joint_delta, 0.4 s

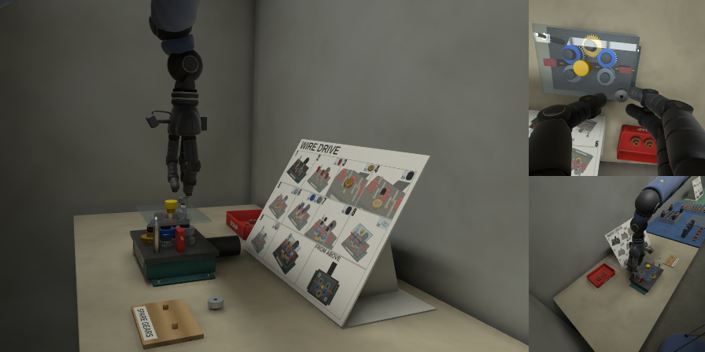R joints 121 29 -111 123 -71 19 93, 614 -68 161, 0 0 -100, 0 100 0, 30, tips 0 -27 177, 15 25 178, -15 26 178. Torso joints 604. Camera 341 -1029 323, 44 89 -14, 90 -44 3

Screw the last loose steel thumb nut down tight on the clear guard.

R544564466527496517204501t500500500i500500500m500500500
